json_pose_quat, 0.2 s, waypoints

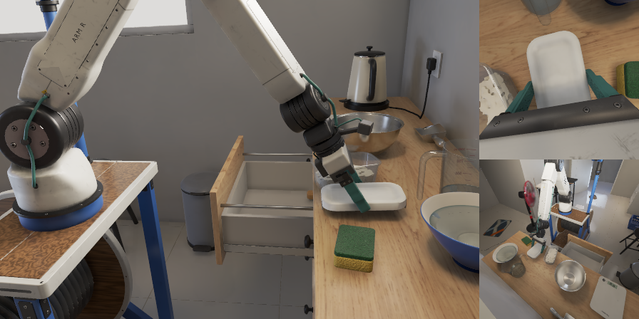R 875 72 265, 53 0 -85, 0 -100 0, 97. Camera 765 -697 663, -17 91 -38, 98 17 -5
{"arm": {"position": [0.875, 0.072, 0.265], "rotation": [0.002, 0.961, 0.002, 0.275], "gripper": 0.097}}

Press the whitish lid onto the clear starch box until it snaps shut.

{"arm": {"position": [0.873, 0.085, 0.289], "rotation": [0.007, 0.962, 0.024, 0.273], "gripper": 0.084}}
